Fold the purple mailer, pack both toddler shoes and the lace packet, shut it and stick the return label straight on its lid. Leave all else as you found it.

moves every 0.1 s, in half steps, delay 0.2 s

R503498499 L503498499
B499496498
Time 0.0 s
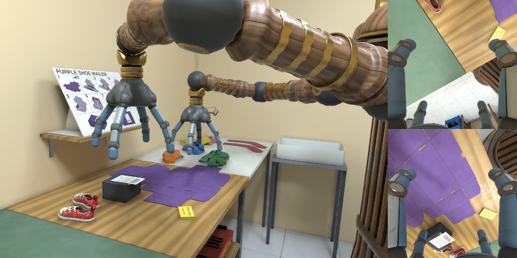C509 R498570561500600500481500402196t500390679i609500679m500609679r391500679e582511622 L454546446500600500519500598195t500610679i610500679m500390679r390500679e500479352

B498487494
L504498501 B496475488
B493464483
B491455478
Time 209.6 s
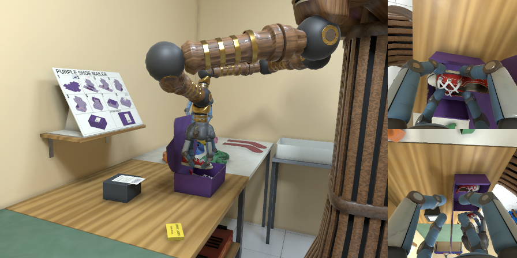C509 R500553622487593465544473414046t500467679i533500679m500532679r468500679e603473691 L504588553500600499413500450053t500535676i537504676m499463676r467502676e476490459

hold
L501498496
hold
L501498496502500501500
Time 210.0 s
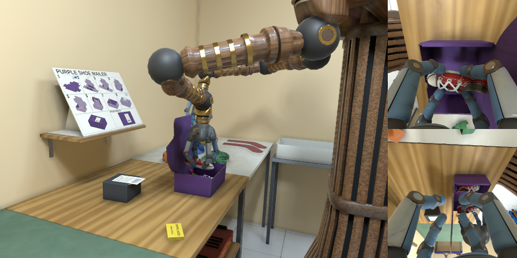C509 R500553623487593465544473414046t500467679i533500679m500532679r468500679e603473691 L506591561500600499409500458053t500535676i537504676m499463676r467502676e476491466

hold
L501512498502502501500e501502504
L498536499500506500500
L498552499500506500500
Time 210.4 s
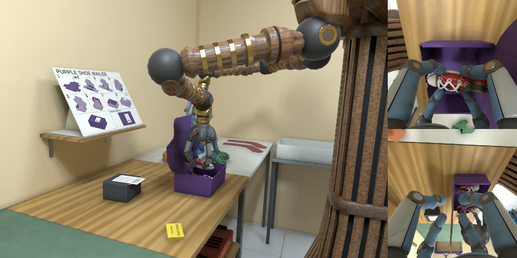C509 R500553622487593465544473414046t500467679i533500679m500532679r468500679e603473691 L506591561500600500409500458053t500535676i537504676m499463676r467502676e476492465

L501556498
L501558496
L501558496
L501550496
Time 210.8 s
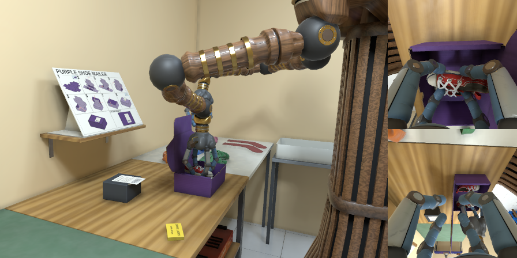C509 R500553623487593465544473414046t500467679i533500679m500532679r468500679e603473691 L505603561500600500408500461053t500535676i537504676m499463676r467502676e478499467

L501538498t499494497i494499498m501505498r508504496e506518508
L501524498t499497499i497500499m500503499r504502498
L501508498t500500501i499500500m501500500r500500501
Lt500501500i501500500m500499500r499500500
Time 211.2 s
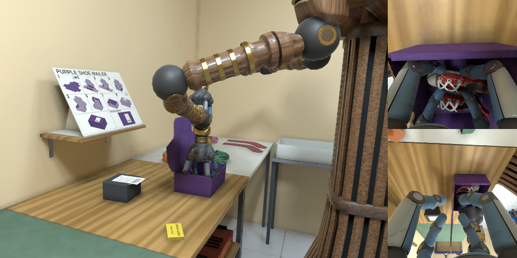C509 R500553622487593465544473414046t500467679i533500679m500532679r468500679e603473691 L505613561500600500408500461053t500535676i537504676m499463676r467502676e479503468

Lt500501500i502500500m500498500r499500500
L501498498500502500500t500502499i502499500m501498500r498501499
Lt500503500i503499500m501497500r498501500
Lt500512501i511498501m501489501r487500501
